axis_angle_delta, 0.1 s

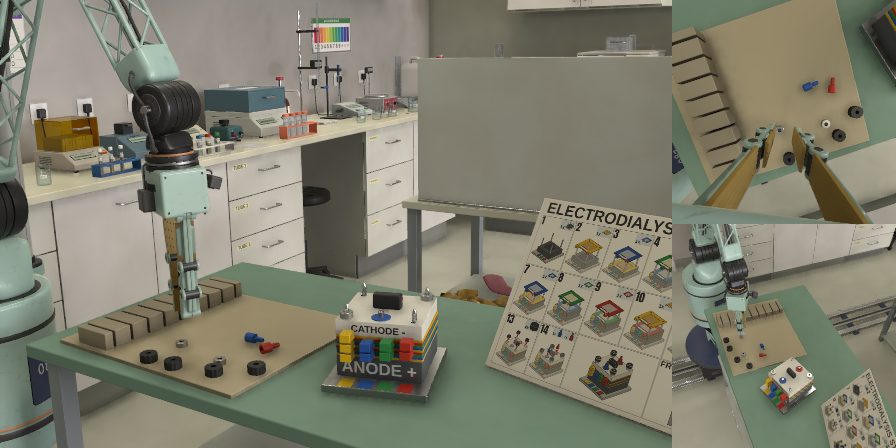R 529 -192 946, 2 1 -100, 60 -80 1, 34. Base. Camera 1005 -1465 1397, -15 96 -23, 99 15 -3

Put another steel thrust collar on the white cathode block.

position: -1.3 0.0 -2.4; rotation: 0.08 0.99 0.15 1.1
base: 0.0 0.0 0.0
